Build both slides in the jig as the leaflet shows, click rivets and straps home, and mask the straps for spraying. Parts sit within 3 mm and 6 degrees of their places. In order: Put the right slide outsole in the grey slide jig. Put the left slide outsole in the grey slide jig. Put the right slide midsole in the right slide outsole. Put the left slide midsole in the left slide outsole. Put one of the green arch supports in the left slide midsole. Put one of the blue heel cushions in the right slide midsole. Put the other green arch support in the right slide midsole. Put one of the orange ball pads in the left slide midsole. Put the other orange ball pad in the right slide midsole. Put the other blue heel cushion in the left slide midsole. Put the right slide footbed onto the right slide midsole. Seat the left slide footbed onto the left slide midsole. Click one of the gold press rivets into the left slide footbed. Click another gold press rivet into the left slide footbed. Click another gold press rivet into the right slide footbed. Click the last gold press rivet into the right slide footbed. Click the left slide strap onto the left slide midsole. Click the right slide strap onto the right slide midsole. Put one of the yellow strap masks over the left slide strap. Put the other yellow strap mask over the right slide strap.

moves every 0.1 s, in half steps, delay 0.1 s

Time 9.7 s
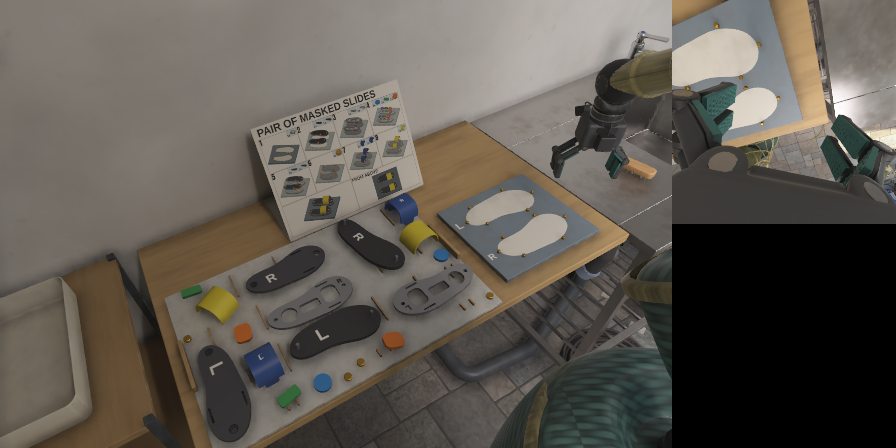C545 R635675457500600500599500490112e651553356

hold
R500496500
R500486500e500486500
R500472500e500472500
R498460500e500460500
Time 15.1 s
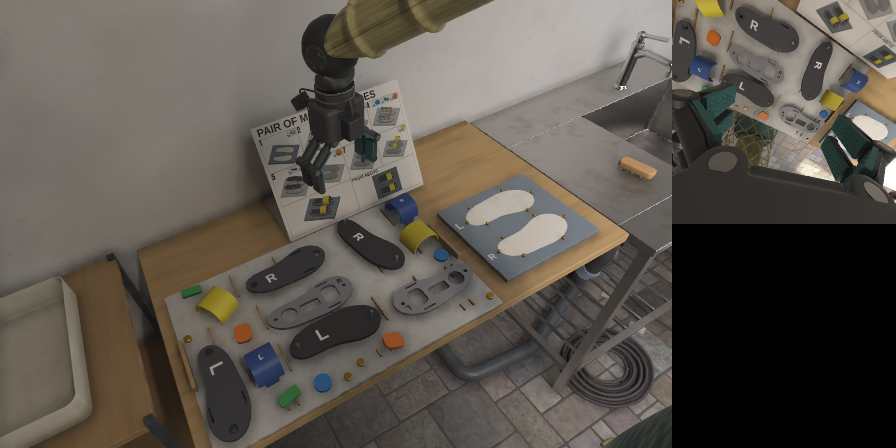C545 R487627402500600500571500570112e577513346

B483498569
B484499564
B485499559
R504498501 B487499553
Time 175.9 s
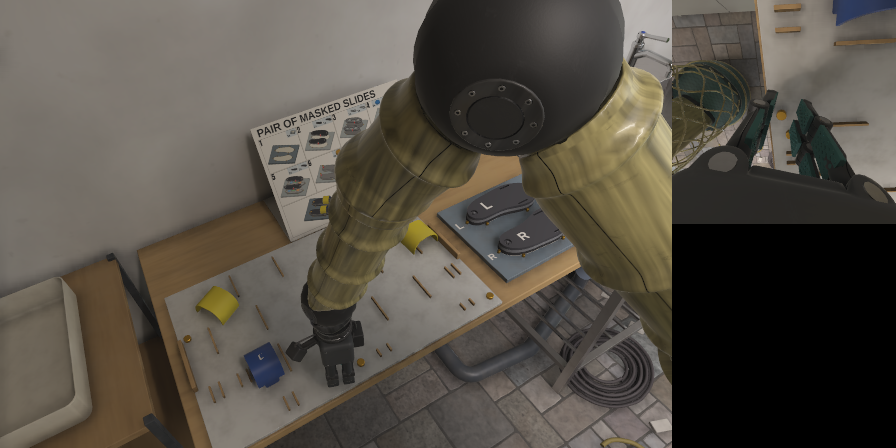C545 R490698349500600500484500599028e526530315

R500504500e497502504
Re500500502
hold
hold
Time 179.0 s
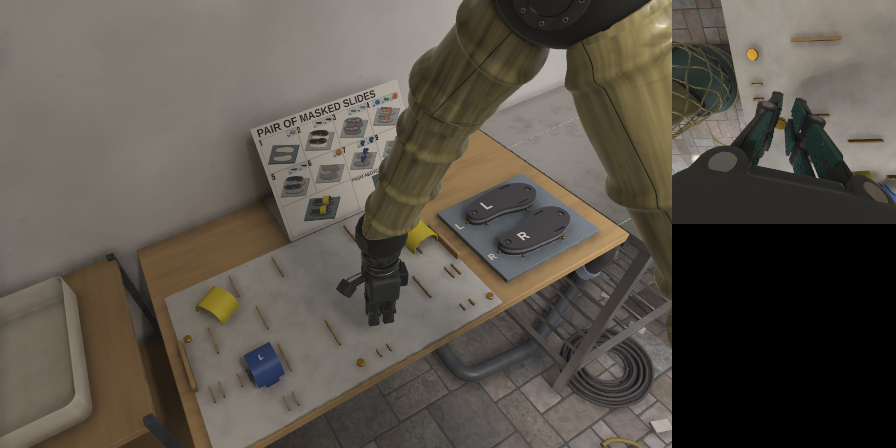C545 R515691381499600499482501598015e545523341

R580492601
R580490601502498498500
R580490601502498498500
R580490599502496498500
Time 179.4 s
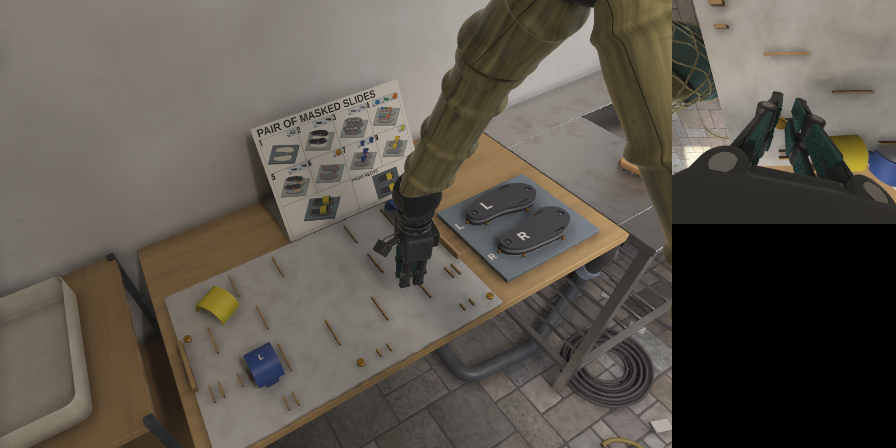C545 R530689400500600499480501598015e555523353

R580490601e554506555
R580492601500498498500e551508552
R577490603502498498500e555512553
R578490601502496500500e557512549
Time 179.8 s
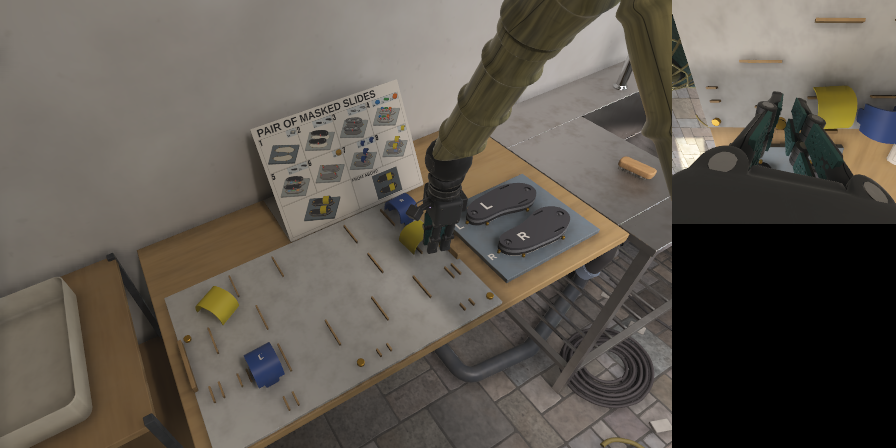C545 R547687422500600499478501598015e568524366

R580490599e556514547
R578490597502498498500e554518547
R569494589e546520543
R559502576e536522540
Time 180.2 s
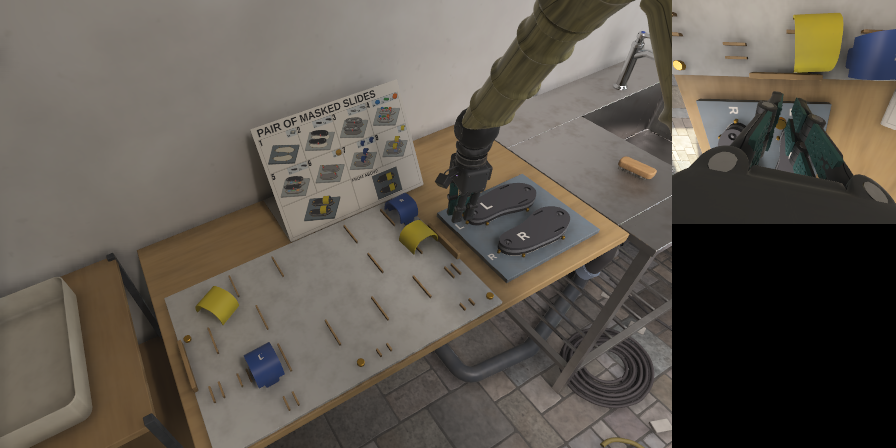C545 R564685443500600499476501597015e582527377

R541516551e521524536
R522526530e508524529
R508522511e499518518
R500514502e498510510
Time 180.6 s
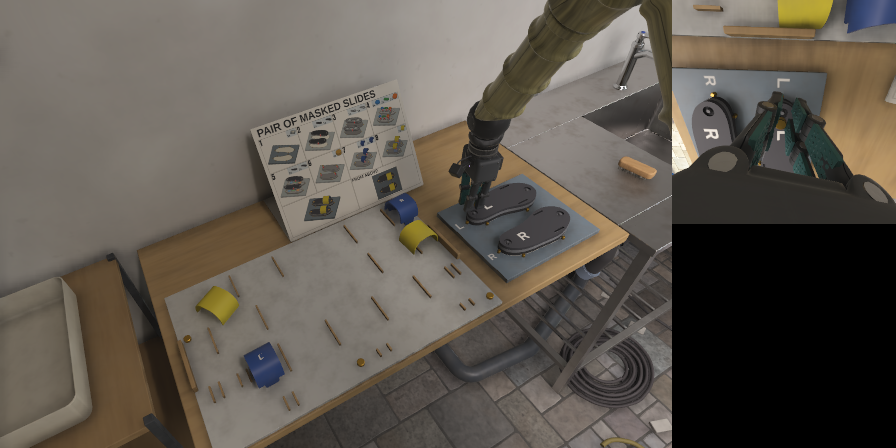C545 R572690453500600500476500597015e588533386

R498508498e497506506
R500508498e497506506
R500506500e499506504
R498504500e499504504
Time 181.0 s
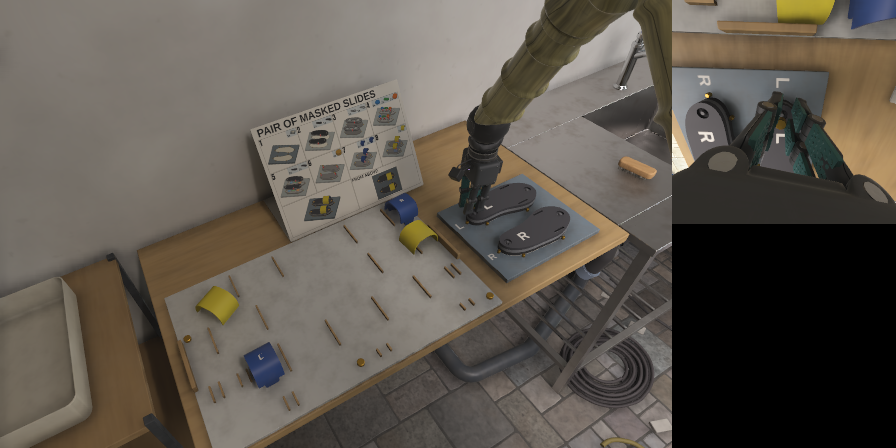C545 R572692453500600500476500597015e587534387

Re500502502
R500500498
hold
hold
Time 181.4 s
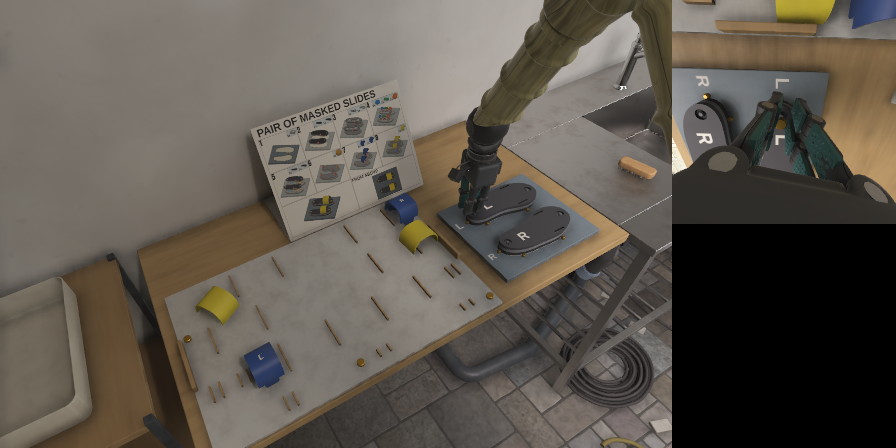C545 R572692453500600500476500597015e588534387

hold
R498508498
R496516497
R498514498
R500508500
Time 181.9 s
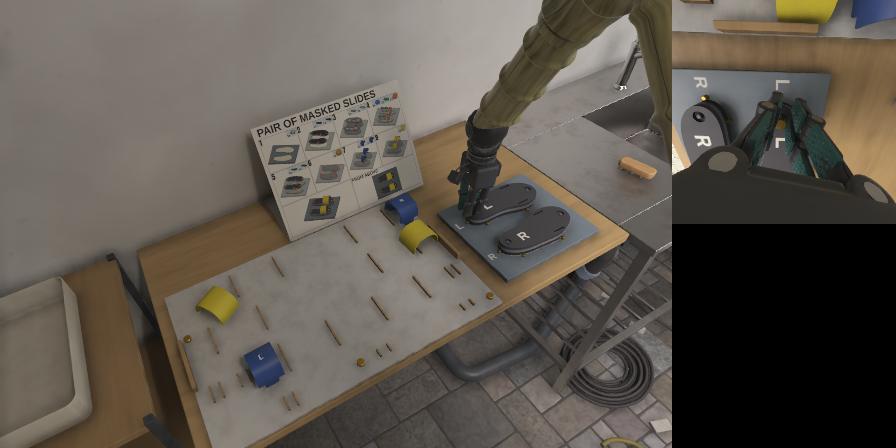C545 R572694453500600500476500597015e587536388

R500504498
R500502498
R498502498
R498502500500500500510
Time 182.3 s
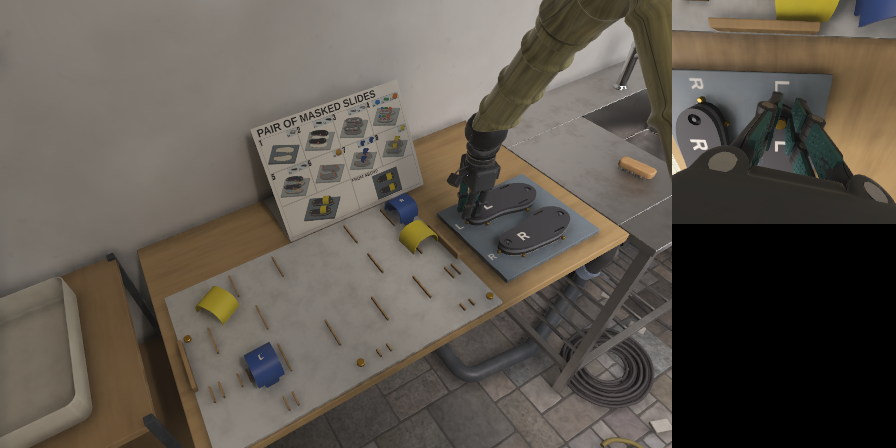C545 R572696453500600500476500597015e587536389

R500500500500500500506
hold
hold
hold
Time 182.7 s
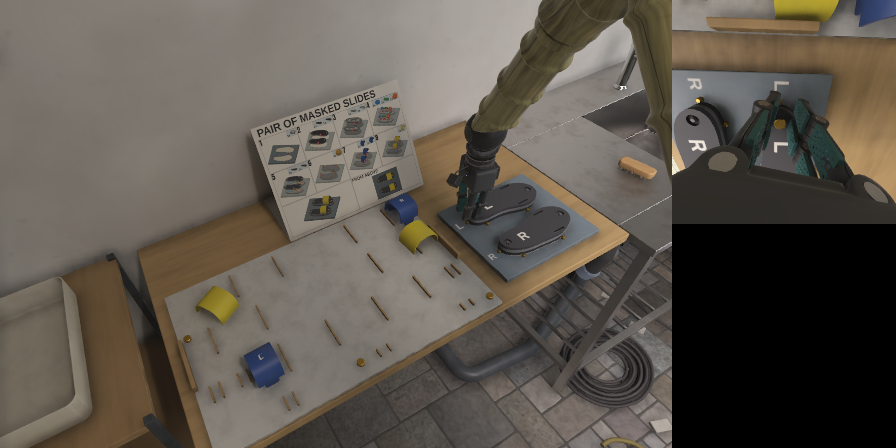C545 R572696453500600500476500597021e587537389

R500500498
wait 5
R498498498
hold
hold
R500498498
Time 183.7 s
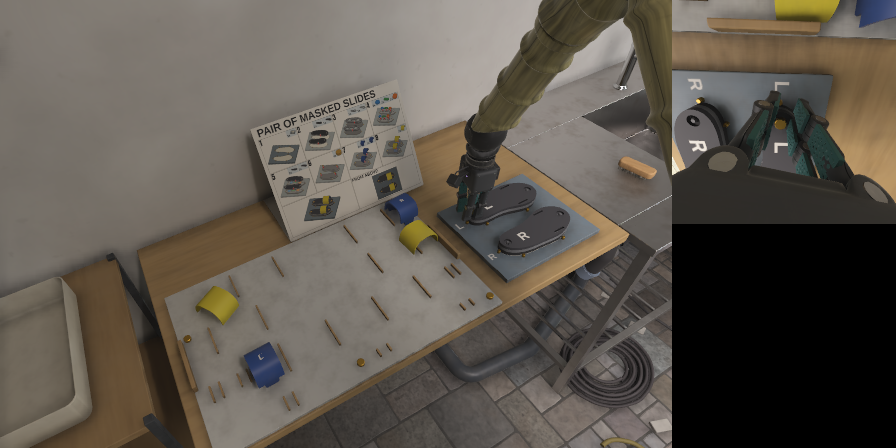C545 R572696453500600500476500597021e587537389

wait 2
R500490498
R500484498500500500479
hold
R500500500
